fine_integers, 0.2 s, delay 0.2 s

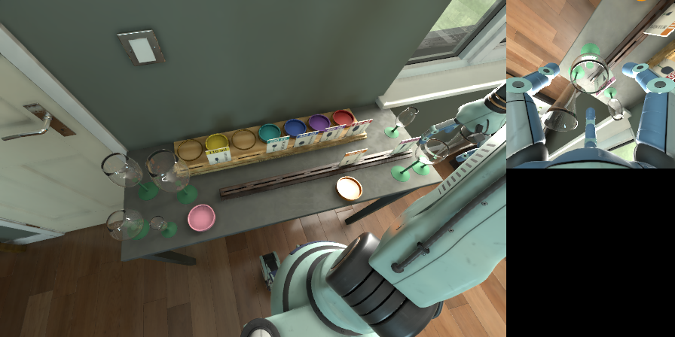R 243 -449 213, -1 0 -100, 99 17 -1, 104, tips 0 -59 147, 52 30 147, -52 30 147. Base. Head -14 62. Camera 34 195 717, 45 -11 -88, -24 -97 0
24280,-44946,21346,-20185,-23991,49,10350,0,-5904,14671,5171,3004,14693,-5238,3009,14697,0,0,0,-2402,10859

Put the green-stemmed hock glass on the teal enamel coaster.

24278,-45036,17930,-20187,-23993,51,9015,0,-5452,14667,4457,2571,14691,-4505,2571,14695,-12,28,0,-2381,10857
